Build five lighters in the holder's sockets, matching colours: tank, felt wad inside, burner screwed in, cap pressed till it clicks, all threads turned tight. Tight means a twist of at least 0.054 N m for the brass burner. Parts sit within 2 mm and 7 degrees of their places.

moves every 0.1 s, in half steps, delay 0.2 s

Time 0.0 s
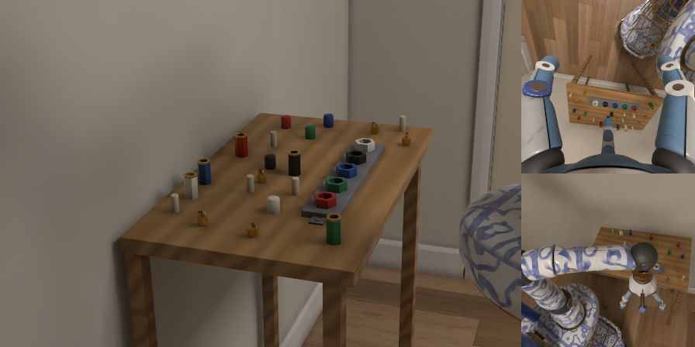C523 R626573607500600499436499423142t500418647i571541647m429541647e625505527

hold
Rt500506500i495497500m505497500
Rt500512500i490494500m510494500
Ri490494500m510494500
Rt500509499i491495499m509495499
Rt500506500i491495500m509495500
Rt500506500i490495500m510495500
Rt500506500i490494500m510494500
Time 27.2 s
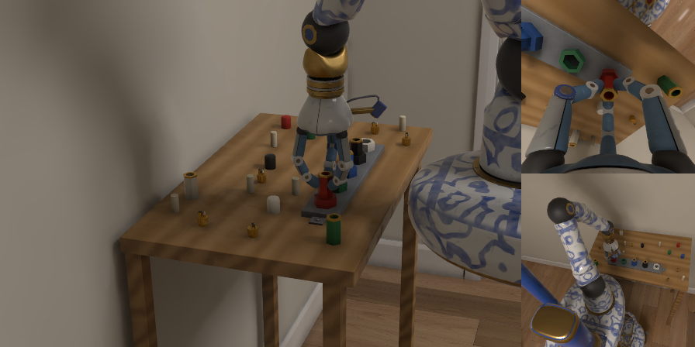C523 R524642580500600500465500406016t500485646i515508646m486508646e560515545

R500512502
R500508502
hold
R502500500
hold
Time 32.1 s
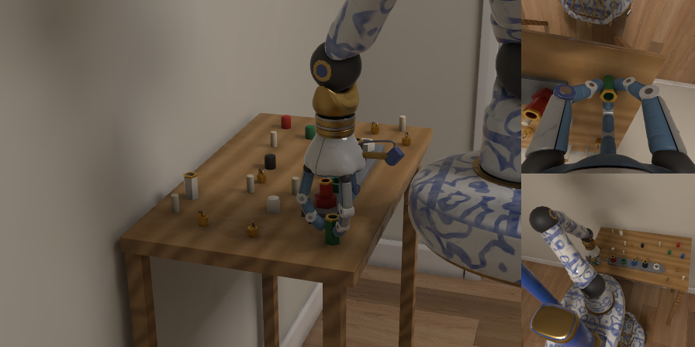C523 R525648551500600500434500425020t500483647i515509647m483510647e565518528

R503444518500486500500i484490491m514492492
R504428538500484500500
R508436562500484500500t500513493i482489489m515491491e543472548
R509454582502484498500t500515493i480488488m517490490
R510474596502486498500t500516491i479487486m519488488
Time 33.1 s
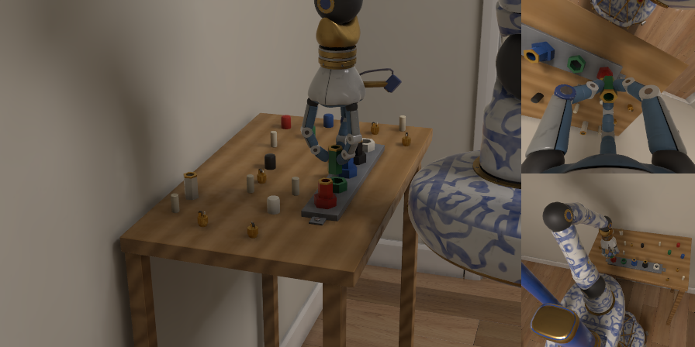C523 R529630580499600499456499410016t500485646i514508646m485509646e574509547

R504534538502490500500
R503526516
hold
R500502500t500511495i486489492m514493493
hold
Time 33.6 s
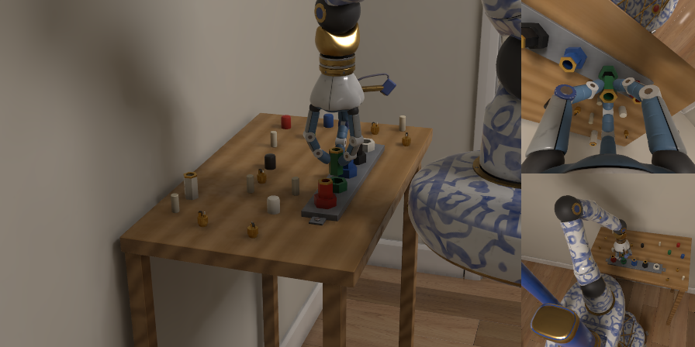C523 R530638595500600500465500406016t500485646i514508646m485508646e561514553

R500500500
Ri485490491m513492493
hold
hold
R500502500
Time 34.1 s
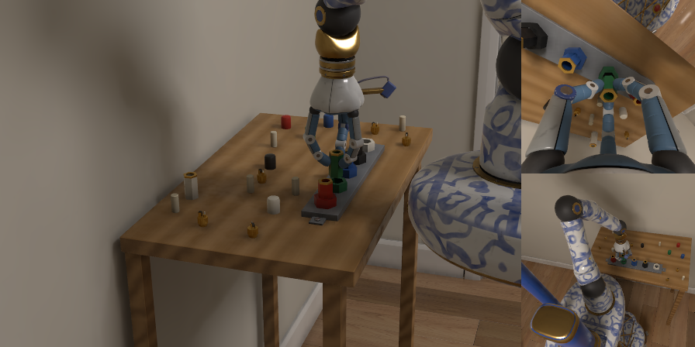C523 R530639595500600500465500406017t500485646i515508647m485509646e561514553

R500506500500500498500
R500510500
R500512500500500498500
R500512500
R500510500
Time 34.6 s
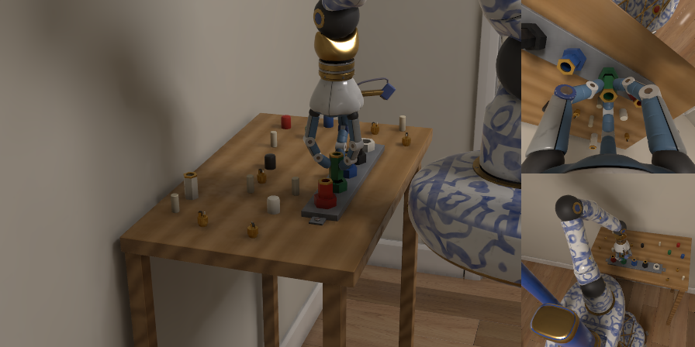C523 R530640595501600500465500406017t500485646i514508646m485509646e559515553

R500510500
R500510500
R500510500
R500510500
R500510500
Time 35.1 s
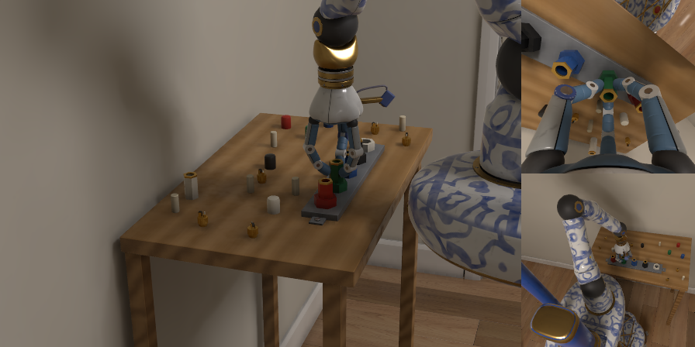C523 R530643595502600500465501406017t500485646i514508646m485509646e556516553

R500508500
hold
Rt500513494i484489491m514491493
Rt500515492i482488489m516490491
R500500500t500517491i479487487m518489489
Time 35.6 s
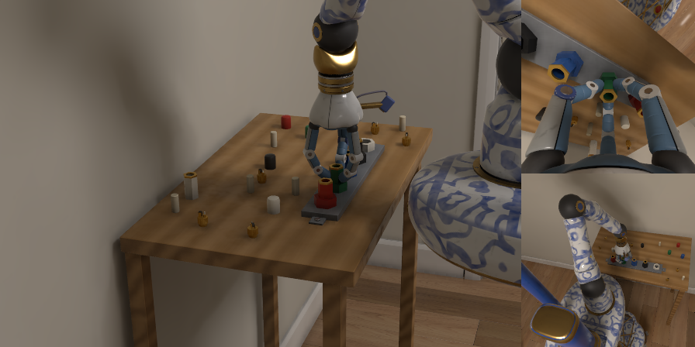C523 R530645595502600500465501406016t500485646i514508646m485509646e555517554

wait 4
Rt500510495i488492493m511493494
R500502500500502500500t500501500i499499500m501499500
Rt500499500i501500500m499500500
Rt500498500i501501500m499501500
Rt500498500i501501500m498501500
R500498500t500498500i502501500m498501500
R500486500500498500500t500495500i505503500m495503500
